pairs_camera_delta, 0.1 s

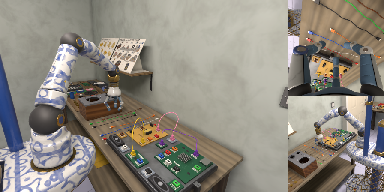R -195 78 1091, -2 94 33, 84 -16 52, 53, tips 0 -39 146, 28 16 147, -28 16 146. Base. Camera 588, 2 -94 -33

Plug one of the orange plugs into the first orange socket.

position x=-9 y=+44 z=+18 rotation rx=+0.2 ry=-0.1 rz=+0.1 grip=+1 thumb thumb_x=+0 thumb_y=+0 thumb_z=+1 index index_x=+0 index_y=+0 index_z=+0 middle middle_x=+1 middle_y=+0 middle_z=+0 | base forward=+0 left=+0 turn_left=+0.0
